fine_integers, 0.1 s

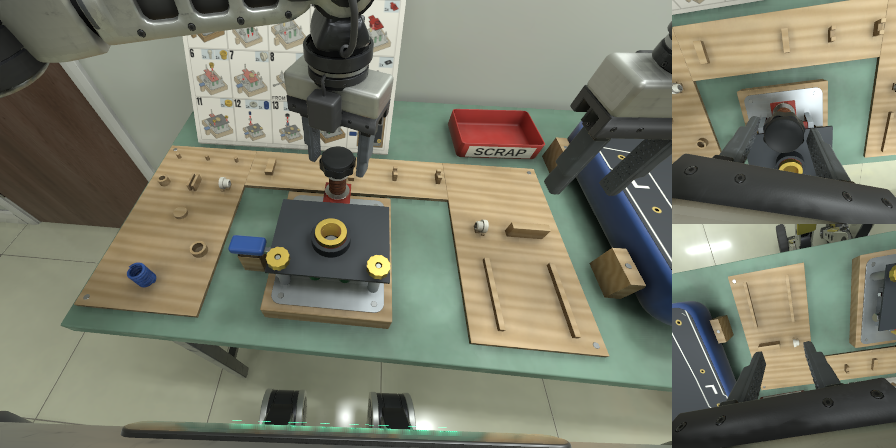R 338 -259 200, 0 0 -100, 0 100 0, 50. L 424 8 146, 0 0 -100, -41 -91 0, 62. Base. Head 2 55. Camera 112 2 432, 57 2 -82, 3 -100 0
33811,-25920,20006,-15,31406,3,5033,42371,824,14629,30703,-6504,-57,6237,0,0,0,282,9600

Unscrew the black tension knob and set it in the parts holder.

33814,-25926,20005,-9,31419,0,5033,42373,821,14630,28631,-12874,-66,2237,6,-1,0,302,9584
